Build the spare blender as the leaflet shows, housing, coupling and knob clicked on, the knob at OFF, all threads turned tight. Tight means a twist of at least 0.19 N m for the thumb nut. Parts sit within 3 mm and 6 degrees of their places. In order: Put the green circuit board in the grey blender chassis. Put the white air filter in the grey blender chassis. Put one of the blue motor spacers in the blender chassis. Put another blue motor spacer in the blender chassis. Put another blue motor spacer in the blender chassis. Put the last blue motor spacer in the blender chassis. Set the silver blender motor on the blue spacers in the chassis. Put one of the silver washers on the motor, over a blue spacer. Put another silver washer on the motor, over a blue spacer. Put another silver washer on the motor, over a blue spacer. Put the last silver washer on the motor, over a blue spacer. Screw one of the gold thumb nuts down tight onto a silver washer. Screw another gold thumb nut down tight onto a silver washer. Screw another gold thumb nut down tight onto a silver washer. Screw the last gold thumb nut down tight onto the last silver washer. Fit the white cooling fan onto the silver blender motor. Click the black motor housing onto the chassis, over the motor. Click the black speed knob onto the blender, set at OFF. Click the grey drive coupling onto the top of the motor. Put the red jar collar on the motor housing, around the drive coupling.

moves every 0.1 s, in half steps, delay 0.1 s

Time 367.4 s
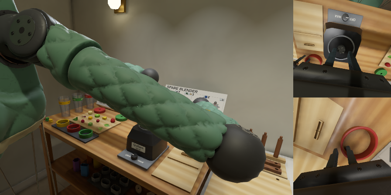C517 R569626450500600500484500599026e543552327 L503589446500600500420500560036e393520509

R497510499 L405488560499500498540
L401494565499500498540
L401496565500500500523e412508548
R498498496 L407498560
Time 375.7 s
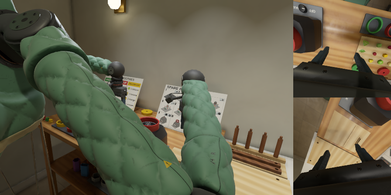C517 R544586408500600500483500599080e515559288 L461587475500600500420500560080e349517532

hold
hold
hold
hold
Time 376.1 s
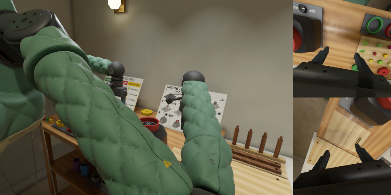C517 R544587408500600500483500599080e515559288 L461587475500600500420500560080e349517532

hold
hold
hold
hold
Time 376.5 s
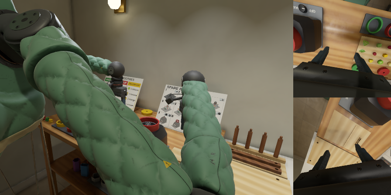C517 R544587408500600500484500599080e515559288 L461587475500600500420500560080e349517532

done
